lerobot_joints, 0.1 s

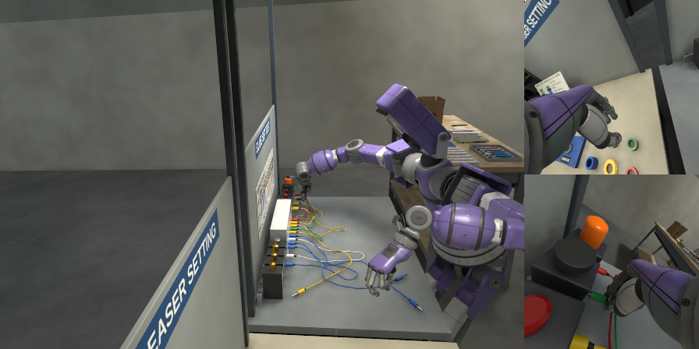R joints 99 83 -101 59 64 -72 108, 313 -744 59, 2 -2 -100, -49 -87 0, 0, tips 15 38 124, 23 55 125, 8 52 126, -10 43 56. L joints 142 86 -112 124 66 -69 53, 460 351 224, 0 0 -100, -98 -18 0, 26, tips 15 -26 124, 23 -67 126, 6 -68 125, -10 -40 66. Torso joints 443. Base. Camera 972 1219 899, -20 -93 -32, -97 23 -5
{"right_j1.pos": 98.5, "right_j2.pos": 82.8, "right_j3.pos": -101.3, "right_j4.pos": 58.8, "right_j5.pos": 63.6, "right_j6.pos": -71.6, "right_j7.pos": 108.2, "right_grip.pos": 0, "right_thumb_x.pos": 14.9, "right_thumb_y.pos": 37.8, "right_thumb_z.pos": 124.4, "right_index_x.pos": 23.2, "right_index_y.pos": 54.6, "right_index_z.pos": 124.8, "right_middle_x.pos": 7.7, "right_middle_y.pos": 51.7, "right_middle_z.pos": 125.7, "right_ring_x.pos": -10.1, "right_ring_y.pos": 42.9, "right_ring_z.pos": 55.6, "left_j1.pos": 141.7, "left_j2.pos": 85.5, "left_j3.pos": -112.1, "left_j4.pos": 123.9, "left_j5.pos": 65.9, "left_j6.pos": -68.9, "left_j7.pos": 52.9, "left_grip.pos": 27, "left_thumb_x.pos": 14.8, "left_thumb_y.pos": -26.5, "left_thumb_z.pos": 124.5, "left_index_x.pos": 23.5, "left_index_y.pos": -66.8, "left_index_z.pos": 125.5, "left_middle_x.pos": 5.8, "left_middle_y.pos": -67.5, "left_middle_z.pos": 125.1, "left_ring_x.pos": -9.9, "left_ring_y.pos": -40.2, "left_ring_z.pos": 66.1, "t1.pos": 443.5, "forward.pos": 0.0, "left.pos": 0.0, "turn_left.pos": 0.0}

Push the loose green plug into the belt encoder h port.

{"right_j1.pos": 98.2, "right_j2.pos": 80.5, "right_j3.pos": -101.0, "right_j4.pos": 55.4, "right_j5.pos": 64.1, "right_j6.pos": -70.5, "right_j7.pos": 107.2, "right_grip.pos": 0, "right_thumb_x.pos": 18.1, "right_thumb_y.pos": 64.8, "right_thumb_z.pos": 112.4, "right_index_x.pos": 21.0, "right_index_y.pos": 43.1, "right_index_z.pos": 120.3, "right_middle_x.pos": 5.0, "right_middle_y.pos": 37.7, "right_middle_z.pos": 118.2, "right_ring_x.pos": -10.1, "right_ring_y.pos": 42.1, "right_ring_z.pos": 56.3, "left_j1.pos": 141.6, "left_j2.pos": 85.1, "left_j3.pos": -112.2, "left_j4.pos": 123.6, "left_j5.pos": 65.9, "left_j6.pos": -68.8, "left_j7.pos": 53.1, "left_grip.pos": 26, "left_thumb_x.pos": 14.9, "left_thumb_y.pos": -26.4, "left_thumb_z.pos": 124.5, "left_index_x.pos": 24.0, "left_index_y.pos": -67.3, "left_index_z.pos": 125.5, "left_middle_x.pos": 5.8, "left_middle_y.pos": -67.6, "left_middle_z.pos": 125.1, "left_ring_x.pos": -9.9, "left_ring_y.pos": -40.1, "left_ring_z.pos": 66.2, "t1.pos": 443.5, "forward.pos": 0.0, "left.pos": 0.0, "turn_left.pos": 0.0}
